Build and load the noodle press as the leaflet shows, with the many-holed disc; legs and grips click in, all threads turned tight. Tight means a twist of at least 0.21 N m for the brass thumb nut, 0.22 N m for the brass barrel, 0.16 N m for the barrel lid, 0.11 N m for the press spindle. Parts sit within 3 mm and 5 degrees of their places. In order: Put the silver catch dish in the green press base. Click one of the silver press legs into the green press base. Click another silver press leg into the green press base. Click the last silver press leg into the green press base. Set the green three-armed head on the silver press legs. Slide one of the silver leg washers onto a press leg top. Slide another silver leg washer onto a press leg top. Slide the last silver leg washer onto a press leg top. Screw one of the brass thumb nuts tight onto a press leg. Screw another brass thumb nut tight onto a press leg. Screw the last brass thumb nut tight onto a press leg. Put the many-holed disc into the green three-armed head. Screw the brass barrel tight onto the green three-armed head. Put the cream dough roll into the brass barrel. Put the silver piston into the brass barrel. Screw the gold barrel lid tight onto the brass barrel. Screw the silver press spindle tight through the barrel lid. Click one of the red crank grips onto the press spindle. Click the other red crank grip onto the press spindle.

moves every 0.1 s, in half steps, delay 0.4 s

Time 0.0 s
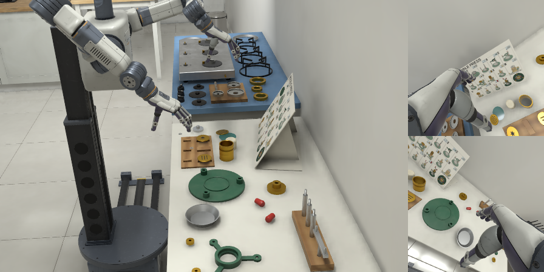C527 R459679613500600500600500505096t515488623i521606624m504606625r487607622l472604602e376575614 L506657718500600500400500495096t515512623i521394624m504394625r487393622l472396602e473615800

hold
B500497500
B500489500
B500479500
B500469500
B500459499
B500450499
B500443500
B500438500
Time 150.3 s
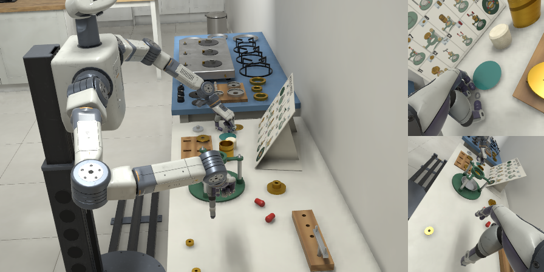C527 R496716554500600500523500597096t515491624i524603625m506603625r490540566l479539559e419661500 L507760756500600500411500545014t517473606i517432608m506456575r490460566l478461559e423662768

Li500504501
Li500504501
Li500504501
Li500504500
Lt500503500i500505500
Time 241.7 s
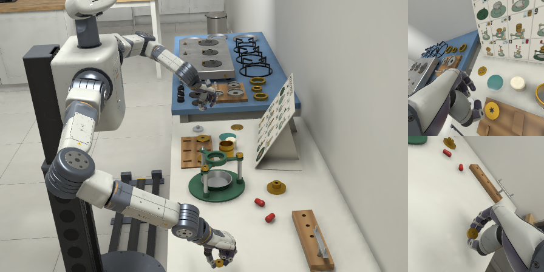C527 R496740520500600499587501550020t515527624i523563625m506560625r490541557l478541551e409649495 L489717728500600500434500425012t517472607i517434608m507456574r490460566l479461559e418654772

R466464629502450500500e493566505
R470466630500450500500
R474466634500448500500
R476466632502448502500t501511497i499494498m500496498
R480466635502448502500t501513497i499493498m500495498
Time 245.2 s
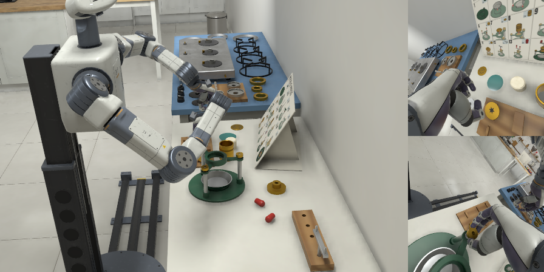C527 R484720660500600501444500583020t515527624i523563625m506560625r490543556l478542551e466691571 L489717728500600500434500425012t517472607i517434608m507456574r490460566l479461559e418654772

R500502500
hold
hold
Rt501505499i500497499m500498499
R498498500t501500500i500499500m500499500
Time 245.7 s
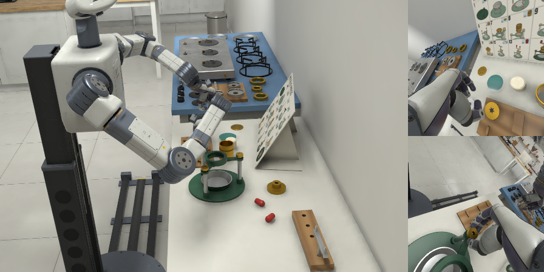C527 R484723660500600501444500583021t515526624i524563625m506560625r490543556l478542551e466692571 L489717728500600500434500425012t517472607i517434608m507456574r490460566l479461559e418654772

Rt500498500i500502500m500502500
R496498498t500496500i500505500m500505500
R482496484500500502500t500496500m500505500
R469496471
R482500462t500501500
R504500466t500501500
R524500499i500501500m500504500r500499502l500499501
R539502532m500503499
R556500538
R559502530m498495498l500500501
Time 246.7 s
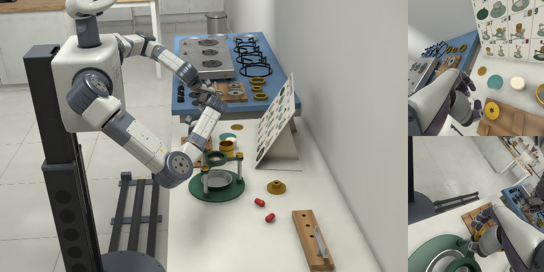C527 R479722655500600501444499583030t515522624i524568625m506566626r490543556l478542551e463693565 L489717728500600500434500425012t517472607i517434608m507456574r490460566l479461559e418654772

R520502538m499496499
R471500543i498492499
R456498516t500501500i499498500m500499500r500500502l501500502
R464498480r500498503l500500503
R461500474t503502500i500501500r500498503
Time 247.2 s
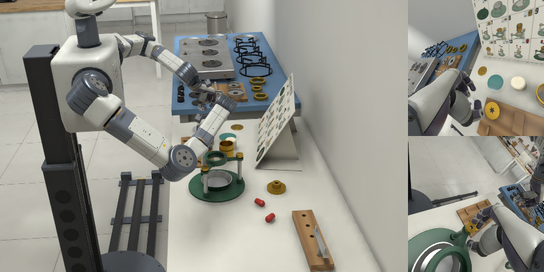C527 R489722660499600500444499583035t515523624i525575626m506571625r490542558l478541552e468690572 L489717729500600500434500425012t517472607i517434608m507456574r490460566l479461559e418654772

R456500481t506505500r500498503l500500502
R478500463t507508499r500500502
R514500445t504509499l501500501
R537502476t500502499r500500502l500500501
R544502521t499499500l500500502
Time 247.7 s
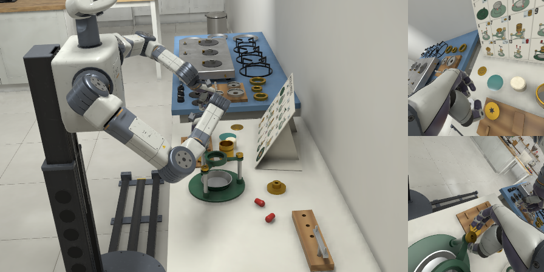C527 R481722661500600500444500583036t510518625i523568625m506569625r490541560l478541555e465693571 L489717728500600500434500425012t517472607i517434608m507456574r490460566l479461559e418654772

R557500536r500500502
R557500530m499493498r500500502
R518500538m500495499l501499501
R471502545t499500500i499493499m500499500
R456500516i500498500
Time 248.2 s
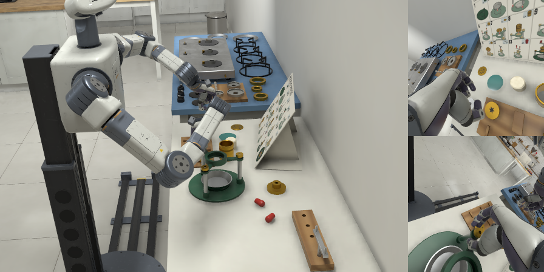C527 R483722656499600501444499583032t516525624i523569625m507575626r490540564l478541557e465692568 L489716728500600500434500425012t517472607i517434608m507456574r490460566l479461559e418654772

R464498478i501500500m500501500l500499501
R461500472i500501500
R454500479t507504500i500501500m500501500
R478500463t509508500
R514500447t506509499
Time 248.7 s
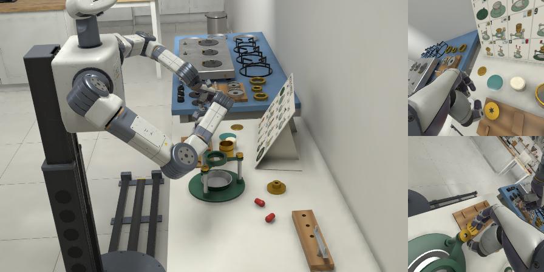C527 R484722665500600500444500583030t512523624i523568625m506568625r490540565l479540558e467691575 L489717728500600500434500425012t517472607i517434608m507456574r490460566l479461559e419654772

R537502476t501502500
R544502521t498499500
R557500536
R557500530m499493499
R518500538m500495499
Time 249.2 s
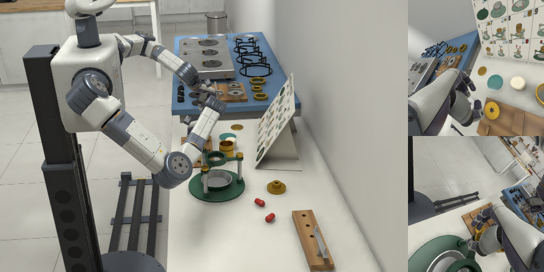C527 R479722655500600501444500583029t517525624i524569625m506569625r490540565l479539559e463693565 L489717728500600500434500425012t517472607i517434608m507456574r490460566l479461559e418654772

R471500545i499492499m500499500
R456500518i500498500
R464500480r500500501
R461500472
R454500479t507503500
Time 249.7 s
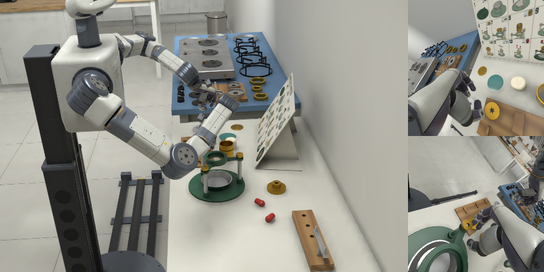C527 R489722662499600500444499583031t515524624i524571625m506569625r490540565l479539559e468690574 L489717728500600500434500425012t517472607i517434608m507456574r490460566l479461559e418654772

R478500461t509508500
R512500445t506510499
R537502476t501503500
R544502521t498500500
R557500536t498498500
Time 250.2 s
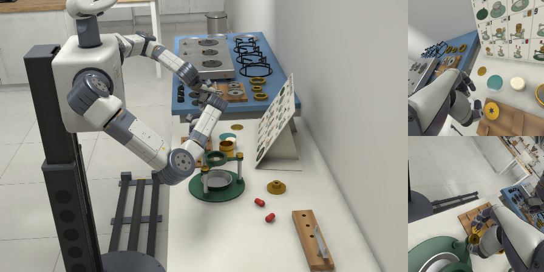C527 R479723660500600500444500583037t512518625i524569625m506569625r490540566l479539559e464694570 L489717728499600500434500425012t517472607i517434608m507456574r490460566l479461559e418654772

R557500530m499493498
R518500538m499495499
R473502545i498493499m500499500
R456500518
R468498479i500499500m500501500
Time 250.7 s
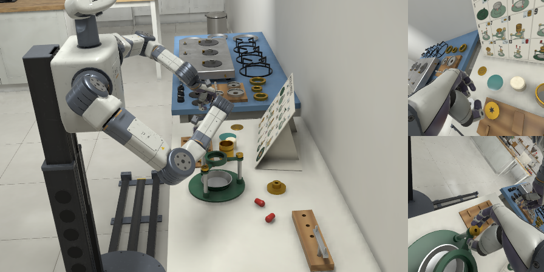C527 R486722658499600501444499583033t516525624i525573626m507573626r490540566l479539559e466691570 L489717728500600500434500425012t517472607i517434608m507456574r490460566l479461559e418654772

R483500472i501501500m500501500
Rt506503500
Rt506504500i500501500
Rt506505500
R494500501t505506500
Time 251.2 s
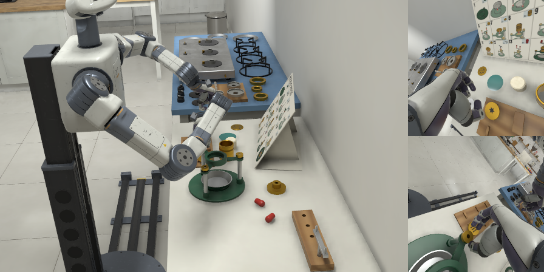C527 R483723663500600500444500583032t510521624i523568625m506569625r490540566l479539559e466692573 L489717728500600500434500425012t517472607i517434608m507456574r490460566l479461559e418654772

R476500499t505507500
R460500494t504508499
R479500466t503510499
R516500445
R537502474t497499500
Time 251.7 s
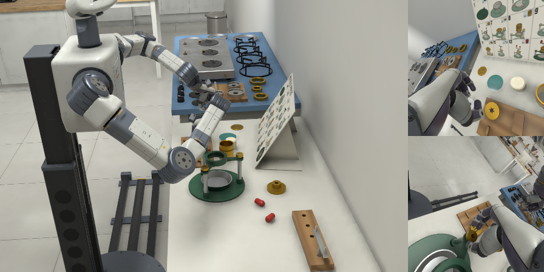C527 R482723661500600500444500583035t515520625i524569625m506569625r490540566l479539559e465692572 L489717728500600500434500425012t517472607i517434608m507456574r490460566l479461559e418654772

R544502521t497497500
R557500536t497496500
R557502530m499493499
R518502538i499495499m500495499
R471500545i499492499m500499500
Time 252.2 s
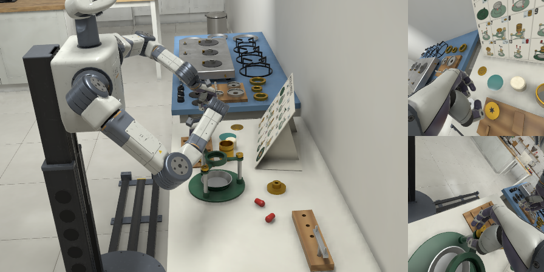C527 R481723654499600501444499583028t518528624i524569625m507572626r490540566l479539559e464693565 L489716728500600500434500425012t517472607i517434608m507456574r490460566l479461559e418654772

R456498518i500498500
R464498478
R461500472i500501500
R454500479t508504500
R478500463t509508500
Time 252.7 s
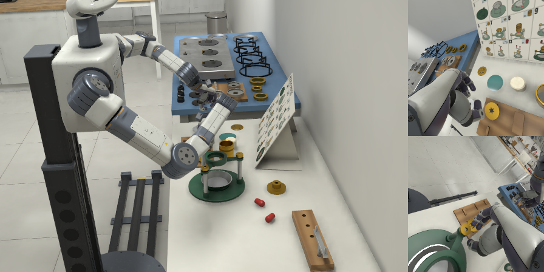C527 R487723665499600500444499583030t515524624i524569625m506568625r490540566l479539559e467691576 L489717728499600500434500425012t517472607i517434608m507456574r490460566l479461559e418654772

R514500447t506509499
R537502474t500502500
R544502521t498499500
R557502534
R559500530m499493498
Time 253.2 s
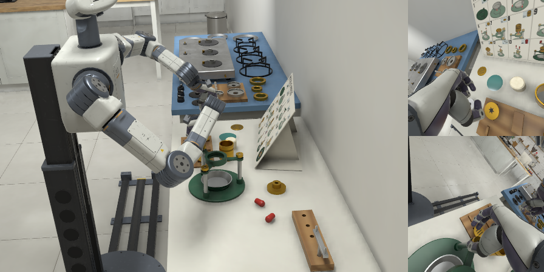C527 R478723660500600501444499583033t514521625i524569625m506569625r490540566l479539559e463694568 L489717728499600500434500425012t517472607i517434608m507456574r490460566l479461559e418654772

R518500538m499495498
R471500545i498492499m500499500
R456500516i500498500m500501500
R464500478
R461500474
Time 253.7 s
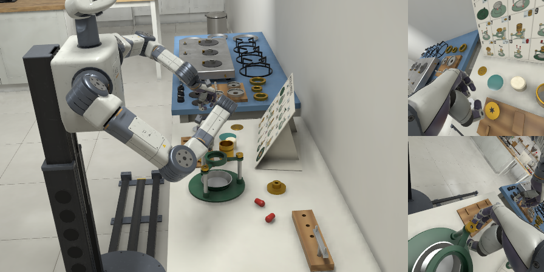C527 R487723659499600500444499583034t515525624i525576626m506571626r490540566l479539559e467690572 L489717728500600500434500425012t517472607i517434608m507456574r490460566l479461559e418654772

R454500481t507504500
R478500463t508508500
R514500445t505510499
R537502474t501502500
R542502520t499499500
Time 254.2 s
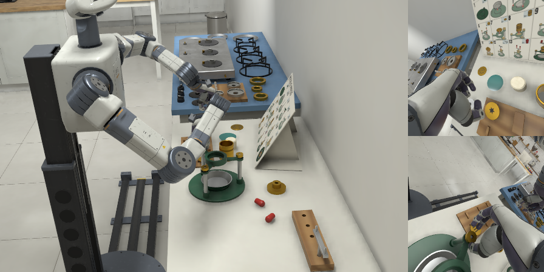C527 R481723662500600500444500583036t509518624i524569625m506569625r490540566l479539559e465693571 L489717728499600500434500425012t517472607i517434608m507456574r490460566l479461559e418654772

R555500536t498498500m499496500
R557500530m499492499
R520500538
R471502545i498493499m500499500
R456500518m500501500
